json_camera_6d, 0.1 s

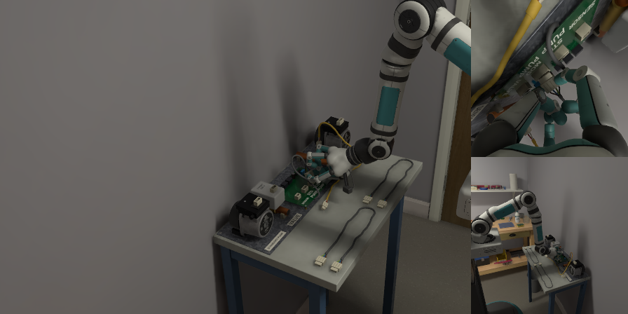R 245 52 1716, -72 35 60, -46 -88 -4, 39, tips 0 28 100, 22 -4 141, 16 22 108, -16 22 108, -17 -4 142. Base. Camera 1010, -9 -85 -52
{"arm": {"position": [0.245, 0.052, 1.716], "rotation": [-0.515, 0.308, -0.800, -0.465, -0.885, -0.042], "gripper": 0.039, "thumb": [0.000, 0.028, 0.100], "index": [0.022, -0.004, 0.141], "middle": [0.016, 0.022, 0.108], "ring": [-0.016, 0.022, 0.108], "little": [-0.017, -0.004, 0.142]}, "base": [0.000, 0.000, 0.000]}

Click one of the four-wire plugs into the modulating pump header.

{"arm": {"position": [0.246, 0.055, 1.717], "rotation": [-0.511, 0.339, -0.790, -0.461, -0.884, -0.081], "gripper": 0.039, "thumb": [0.000, 0.028, 0.100], "index": [0.009, -0.004, 0.134], "middle": [0.016, 0.022, 0.109], "ring": [-0.016, 0.022, 0.109], "little": [-0.004, -0.003, 0.135]}, "base": [0.000, 0.000, 0.000]}
